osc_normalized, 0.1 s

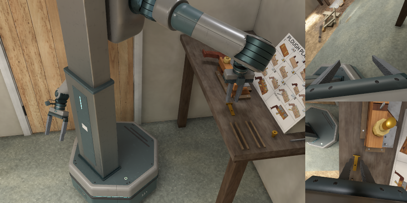R 326 -522 852, 0 0 -100, 77 -64 0, 31. L -256 251 392, -56 -31 -77, -17 95 -26, 128. Base. Camera -753 -1030 1845, 53 51 -67, 71 -70 3

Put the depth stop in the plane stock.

[0.000, 0.000, 0.000, 0.000, 0.000, 0.000, 0.51, 0.000, 0.000, 0.000, 0.000, 0.000, 0.000, -1.00, 0.000, 0.000, 0.000]
